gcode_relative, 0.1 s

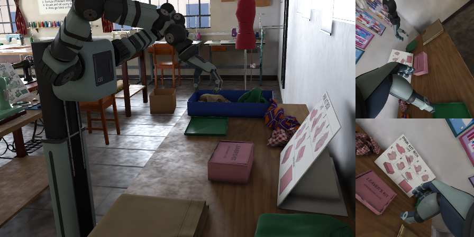R 587 -132 320, 0 0 -100, 100 -1 0, 52, tips 12 7 104, 17 72 105, 4 72 105, -11 72 102. L 388 230 349, 1 0 -100, -61 79 -1, 81, tips 12 11 103, 18 -88 105, 3 -90 106, -11 -90 102. Base. Camera 888 -1239 577, -33 90 -29, 94 33 -4

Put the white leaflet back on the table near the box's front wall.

T1 G91 G1 X0.6 Y0.3 Z-0.3 A0.0 B0.0 C0.0 S52.6
T2 G91 G1 X0.6 Y0.3 Z-0.3 A0.0 B0.0 C0.0 S80.0
M100 (base) 24.0 0.7 0.6
